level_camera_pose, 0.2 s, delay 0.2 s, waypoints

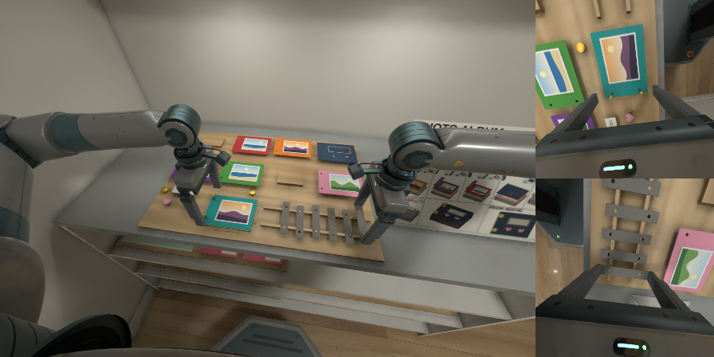R 264 482 289, 0 100 1, 15 -1 99, 109. L -176 483 352, 0 100 0, -16 0 -99, 128. Base. Head 9 47. Camera 531, 0 73 68, 100 0 0
R566621322500600501515499599109 L456621338500600500484500401128 B500500500 E500500

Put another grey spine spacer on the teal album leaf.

R537616327501600500515499599100 L443614358500600500485500401128 E498500
